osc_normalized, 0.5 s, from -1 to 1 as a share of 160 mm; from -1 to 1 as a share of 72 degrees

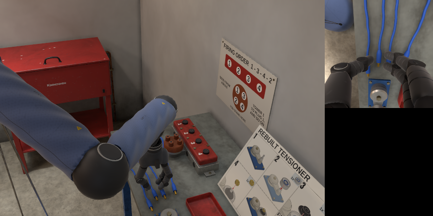R 610 -380 915, 0 0 -100, 100 -10 0, 23, tips 0 -24 177, 15 22 178, -15 22 178. Base. Camera 231 -1244 1865, 36 76 -54, 90 -43 1

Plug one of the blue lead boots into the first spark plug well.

[-0.021, 0.003, -0.071, 0.000, 0.000, 0.000, 0.69, 0.000, 0.000, 0.000, 0.000, 0.000, 0.000, 0.000, 0.000, 0.000, 0.000, 0.000, 0.000]
